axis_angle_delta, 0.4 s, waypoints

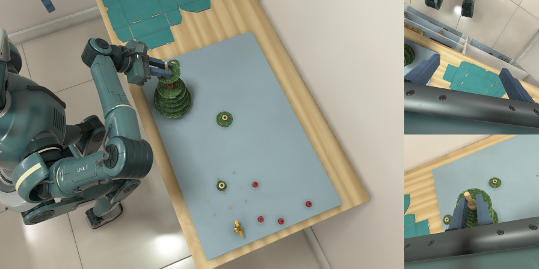R 464 -138 242, 71 -30 -64, -40 -92 0, 17. L 287 209 345, 0 0 -100, 0 100 0, 110. Base. Camera 259 -613 1116, 19 27 -94, 82 -58 0

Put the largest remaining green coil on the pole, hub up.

right position: 0.0 0.0 -5.3; rotation: 0.37 0.57 0.73 0.1; gripper: 0.0
left position: 0.0 0.0 0.0
base: 0.0 0.0 0.0
